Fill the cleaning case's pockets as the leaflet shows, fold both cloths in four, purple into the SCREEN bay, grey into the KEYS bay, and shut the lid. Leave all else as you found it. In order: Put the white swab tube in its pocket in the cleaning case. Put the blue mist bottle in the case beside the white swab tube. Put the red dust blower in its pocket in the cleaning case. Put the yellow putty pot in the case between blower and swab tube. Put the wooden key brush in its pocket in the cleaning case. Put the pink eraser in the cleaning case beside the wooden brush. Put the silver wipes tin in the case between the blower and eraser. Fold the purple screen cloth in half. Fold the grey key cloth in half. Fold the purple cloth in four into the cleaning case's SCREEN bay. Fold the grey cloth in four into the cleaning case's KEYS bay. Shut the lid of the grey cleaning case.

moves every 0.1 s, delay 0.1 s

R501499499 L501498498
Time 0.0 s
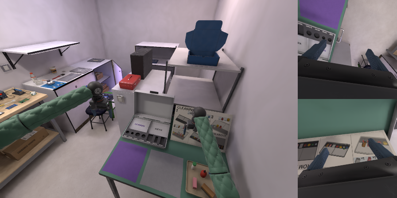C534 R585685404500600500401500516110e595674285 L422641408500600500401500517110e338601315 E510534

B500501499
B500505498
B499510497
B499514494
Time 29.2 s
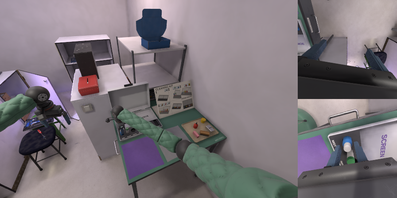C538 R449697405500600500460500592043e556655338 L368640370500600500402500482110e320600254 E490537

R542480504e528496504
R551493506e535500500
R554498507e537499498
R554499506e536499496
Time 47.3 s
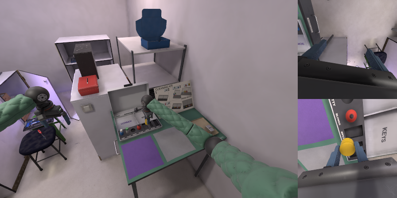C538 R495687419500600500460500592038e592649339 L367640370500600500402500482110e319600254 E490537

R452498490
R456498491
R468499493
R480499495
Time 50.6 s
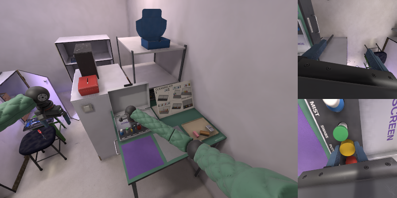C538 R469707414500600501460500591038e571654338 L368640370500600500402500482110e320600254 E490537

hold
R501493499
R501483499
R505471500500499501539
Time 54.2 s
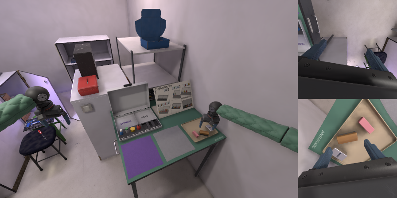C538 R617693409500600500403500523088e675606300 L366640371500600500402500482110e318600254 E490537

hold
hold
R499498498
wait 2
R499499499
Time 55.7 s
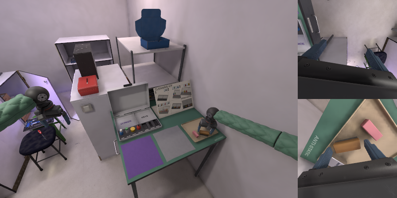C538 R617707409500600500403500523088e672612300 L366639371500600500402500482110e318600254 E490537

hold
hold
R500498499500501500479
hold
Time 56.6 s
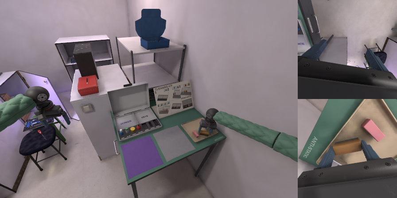C538 R617708409500600500403500523071e671613300 L366639371500600500402500482110e318600254 E490537

R499464499
R496456500
R484458503500504500500
R472468506500510500500e489504517
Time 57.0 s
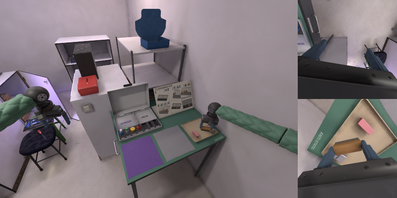C538 R616692409500600500403500524071e674608300 L366639371500600500402500482110e318600254 E490537

R460482510500514500500
R452492513500516500500
R449499513500516500500
R449499514500517500500
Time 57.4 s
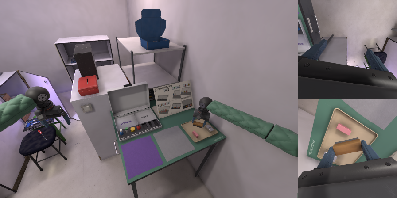C538 R598686414500600500410500544071e668613307 L366640371500600500402500482110e318601255 E490537

R448498513501517500500
R448499512501517500500
R450499512500516500500
R449499513500516500500e457522530
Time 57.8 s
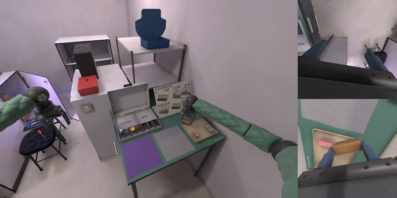C538 R575686420500600500425500566071e654624317 L366640371500600500402500482110e318600254 E490537

R449499514500517500500e456519529
R449499514500517500500
R449499513501517500500
R449500513501516501500
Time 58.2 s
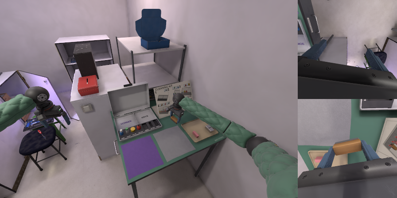C538 R553687426500600500444500583071e637633328 L367640371500600500402500482110e318600254 E490537

R450499513501513501500
R452498513500509500500e451508526
R453499512500504500500e453503525
R457498512e456502522
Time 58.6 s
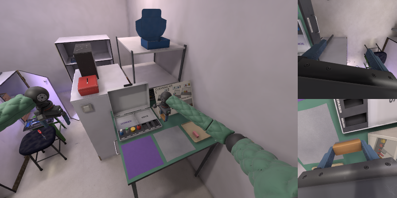C538 R531687432500600500459500591071e618638337 L367640370500600500402500482110e319600254 E490537

R467499508e463501517
R479499505e474500512
R491499502
hold
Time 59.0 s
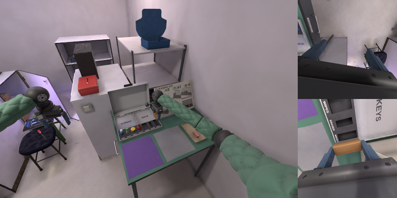C538 R518687436500600500459500591071e606639343 L367640370500600500402500482110e319600253 E490537

R501498499
hold
hold
hold
R502498499
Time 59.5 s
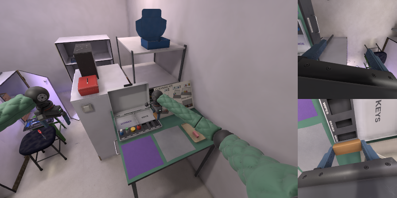C538 R517687436500600500459500591071e605639343 L367640370500600500402500482110e319600254 E490537

R503499500500501500500
hold
hold
R501498499
hold
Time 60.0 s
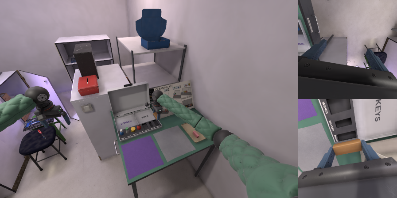C538 R518687436500600500460500592071e605639343 L367640370500600500402500482110e319600254 E490537

R501503499
R501511498
R501520498
R501526498
R502527498
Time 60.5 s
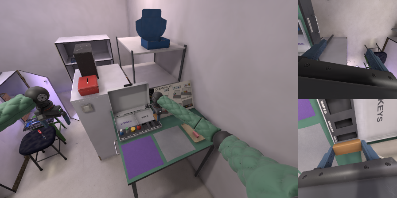C538 R518692436500600500460500592071e604641342 L367640370500600500402500482110e319600254 E490537

R502522499
R502516499
R501512499
R501510499
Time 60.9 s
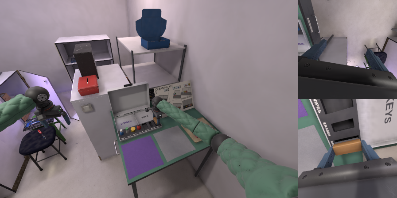C538 R518703436500600500460500592071e602644340 L367640370500600500402500482110e319600254 E490537

R501510499
R501508499e492499505
hold
hold
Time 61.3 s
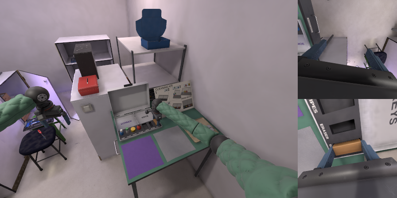C538 R518707436500600500460500592071e602645340 L367640370500600500402500482110e319600254 E490537

hold
R501499499500500500510
hold
hold
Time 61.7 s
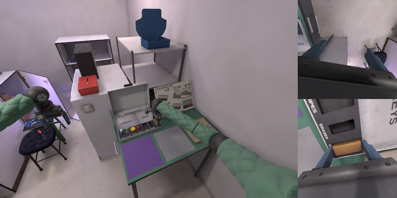C538 R518707436500600500460500592081e602644340 L367640370500600500402500482110e319600254 E490537

R501498499
R501493499
R501484499
R504472498500500500491
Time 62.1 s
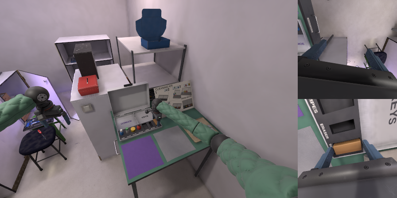C538 R518706436500600500460500592081e602644340 L367640370500600500402500482110e319600254 E490537

R509461496
R522463492
R537476486
R548489483e536493486
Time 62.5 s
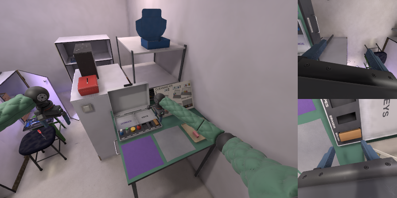C538 R524692433500600500460500592072e609641340 L367640370500600500402500482110e319600254 E490537

R551496481e538493483
R551498481e536494481
R549500481e533494480
R549499482e533492480
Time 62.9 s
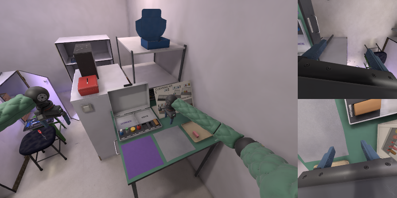C538 R545690426500600500460500592072e627639331 L367640370500600500402500482110e318600254 E490537

R551500481e535490478
R551499481
R551499481
R550500481
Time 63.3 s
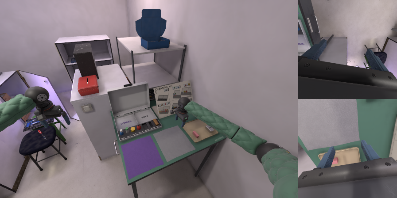C538 R567690418500600500460500592072e645634320 L367640370500600500402500482110e318600254 E490537

R550501481
R548501482
R546502483
R539502486
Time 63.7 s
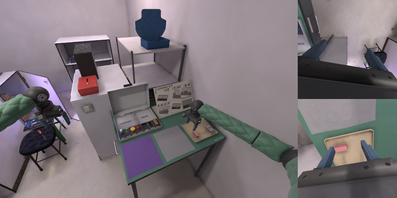C538 R588691411500600500460500592072e659626308 L366640371500600500402500482110e318600254 E490537

R527501489e512488492
R516500493
R506498497
hold
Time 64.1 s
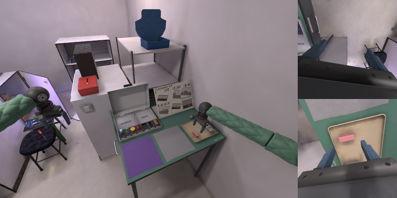C537 R599692407500600500460500592072e667620302 L366640371500600500402500482110e318601255 E490537

hold
R500499499
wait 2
R500499498
hold
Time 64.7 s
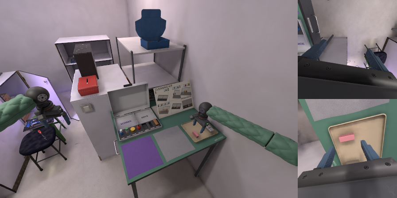C538 R599692407500600500460500592072e667620301 L366640371500600500402500482110e318601254 E490537

hold
hold
R500508498
R500518498
R500526498
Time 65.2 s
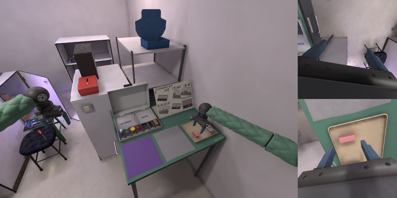C538 R599695407500600500460500592072e667620301 L366640371500600500402500482110e318601254 E490537

R500529499501500500500
R500526499
R501519499
R500510499
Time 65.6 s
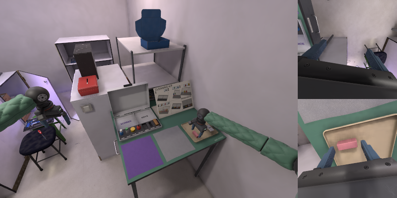C538 R599707407500600500460500592072e664625300 L366640371500600500402500482110e318601254 E490537

hold
hold
R501498498500500500479
hold
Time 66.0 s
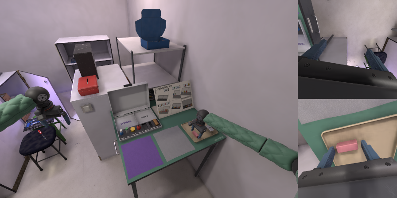C538 R599709407500600500460500592072e664627300 L366640371500600500402500482110e318601254 E490537

hold
hold
R500497500
R500488499500500500495
R500477499
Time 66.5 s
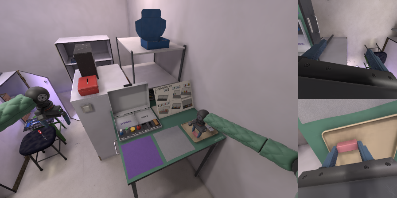C538 R599709407500600500460500592054e664626300 L366640371500600500402500482110e318601254 E490537

R499463499
R494455500
R481458504
R465469508e482507525
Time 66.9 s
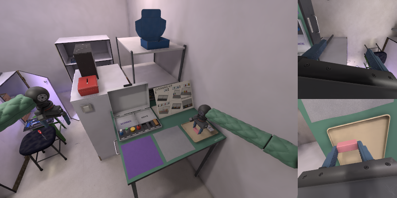C538 R598695407500600500460500592054e666622301 L366640371500600500402500482110e318601254 E490537

R455484511
R449493513
R448499513
R448500513
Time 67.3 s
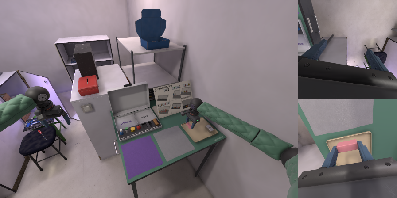C538 R580686412500600500460500592054e657627311 L366640371500600500402500482110e318601255 E490537

R448499512
R448499512
R448499512e455514530
R448499513e454512530
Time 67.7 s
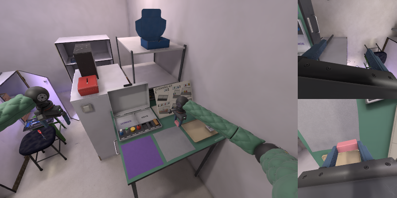C538 R557687417500600500460500592054e641635321 L366640371500600500402500482110e318600254 E490537

R449500513e454511528
R449500513e453510527
R449499513e451507526
R449499513501500500500e450506525
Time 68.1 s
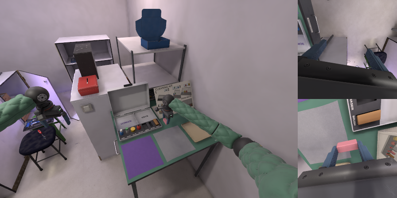C538 R534687423500600500460500592054e623640332 L367640371500600500402500482110e319600254 E490537

R452499511e452504523
R456499510e454502521
R467498508
R479498505
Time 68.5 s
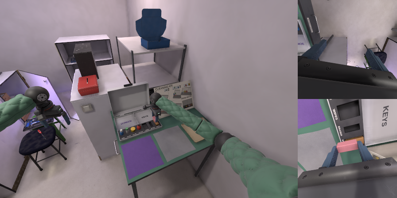C538 R512687428500600500460500592054e605642341 L367640370500600500402500482110e319600254 E490537

R491499502
hold
hold
hold
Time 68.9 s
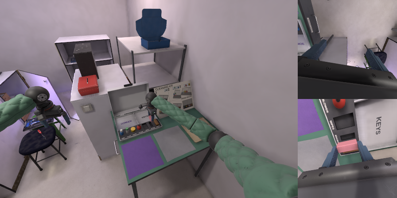C538 R506687430500600501460500592054e600642343 L367640370500600500402500482110e319600254 E490537

hold
hold
R501498500
hold
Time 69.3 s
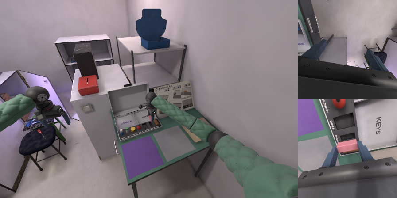C538 R506687430500600501460499592054e599642343 L367640370500600500402500482110e319600254 E490537

hold
hold
R502506499
R502515499
R502524499
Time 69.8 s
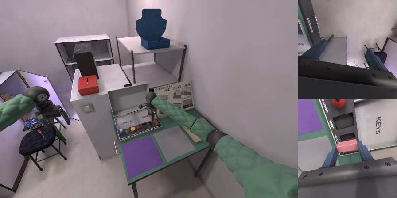C538 R506688430500600501460499592054e599642343 L367640370500600500402500482110e319600254 E490537

R501528499
R501525499
R501518499500500500500
R501513499
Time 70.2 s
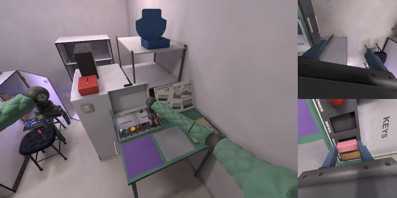C538 R507700430500600500460500592054e597645341 L367640370500600500402500482110e319600254 E490537

R501511499e491500503
R501510499
R501508499
R501504499
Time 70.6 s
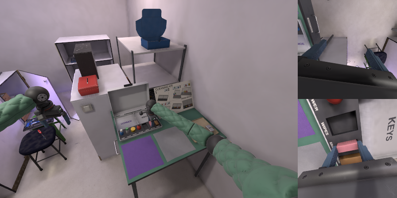C538 R507706431500600500460500592054e597646340 L367640370500600500402500482110e319600254 E490537

R501500499
hold
hold
R501498499500500501511
hold
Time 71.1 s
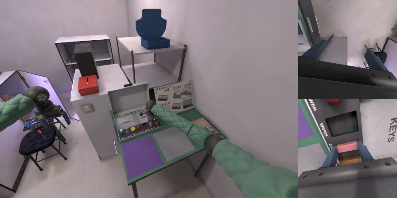C538 R507707430500600500460500592054e596647340 L367640370500600500402500482110e319600254 E490537

hold
hold
R501497499
R501488499
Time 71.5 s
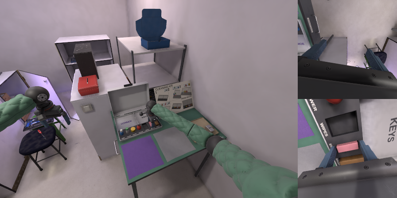C538 R507707430499600500460500592065e596647339 L367640370500600500402500482110e319600254 E490537

R503477500500500500517
R509465499
R517460497e512487508
R533471496
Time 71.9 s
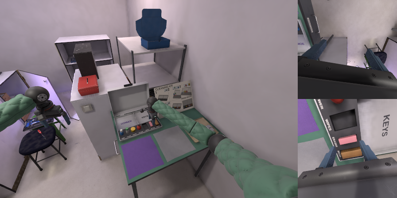C538 R509696430500600500460500592075e599645340 L367640370500600500402500482110e319600254 E490537

R548485496
R557494495
R556498494
R557500495e533490488
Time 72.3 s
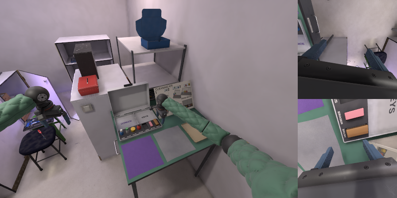C538 R529690429499600500460499592082e614641337 L367640370500600500402500482110e319600254 E490537

R555500495
R556499495
R554499494
R556499494
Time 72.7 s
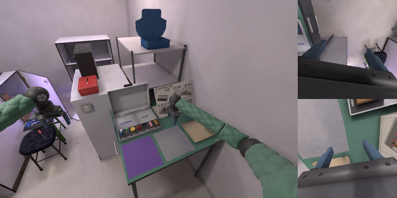C538 R553691427499600500460500592082e631637329 L367640370500600500402500482110e318600254 E490537

R556499495e528487487
R556500495e527485487
R556499495
R556500494
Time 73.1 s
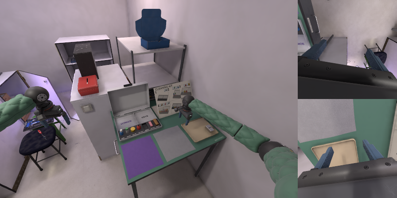C538 R577691425499600500460500592082e646631320 L366640371500600500402500482110e318600254 E490537

R556500494
R555499495
R556500495
R555501494500499500500e517486489
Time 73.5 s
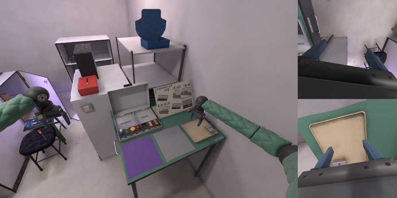C538 R601691424499600500460500592082e658624312 L366640371500600500402500482110e318600254 E490537

R553501494e515485491
R554501495e513487491
R549501495e510490493
R538501496
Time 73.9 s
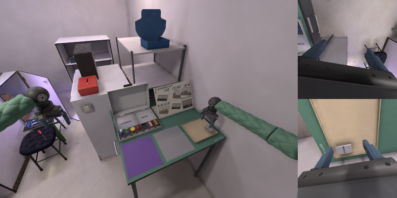C538 R624692422499600500459500591082e667617305 L366640371500600500402500482110e318600254 E490537

R525500497
R512499498
hold
hold
